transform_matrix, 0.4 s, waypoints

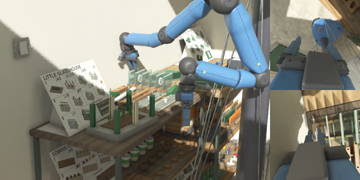R 502 -691 136, -19 -46 -87, -91 42 -3, 20. L 211 251 134, 0 0 -100, 0 -100 0, 94. Base. Camera 301 1917 734, 7 -96 -28, -100 -7 1
right matrix: -0.379 -0.906 -0.190 0.502 -0.779 0.423 -0.464 -0.691 0.500 -0.028 -0.865 0.136; gripper: 0.020
left matrix: 1.000 -0.002 0.000 0.211 -0.002 -1.000 0.000 0.251 0.000 0.000 -1.000 0.134; gripper: 0.094
base: 0.000 0.000 0.000

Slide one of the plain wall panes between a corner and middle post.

right matrix: -0.379 -0.906 -0.189 0.502 -0.778 0.422 -0.465 -0.691 0.501 -0.029 -0.865 0.115
left matrix: 1.000 -0.002 0.000 0.211 -0.002 -1.000 -0.001 0.251 0.000 0.001 -1.000 0.134
